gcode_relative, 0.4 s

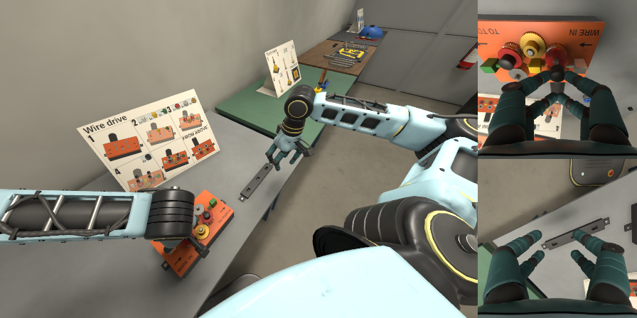R 372 -350 151, 0 0 -100, 1 100 0, 44, tips 18 -30 131, 19 30 131, -19 30 131, -19 -29 131. L 328 35 123, 31 14 -94, -41 91 1, 16, tips 19 16 130, 19 -16 131, -19 -6 127, -19 6 127. Base. Camera 122 -40 573, 58 -32 -75, -48 -88 0

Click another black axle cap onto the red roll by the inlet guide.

T1 G91 G1 X0.0 Y0.0 Z0.0 A0.0 B0.0 C0.0 S43.6
T2 G91 G1 X0.5 Y0.1 Z-2.1 A0.0 B0.0 C0.0 S0.9
T2 M100 (thumb) 0.0 1.8 1.0
T2 M100 (index) 0.0 -2.0 1.6
T2 M100 (middle) 0.0 -1.0 0.5
T2 M100 (ring) 0.0 1.6 1.6
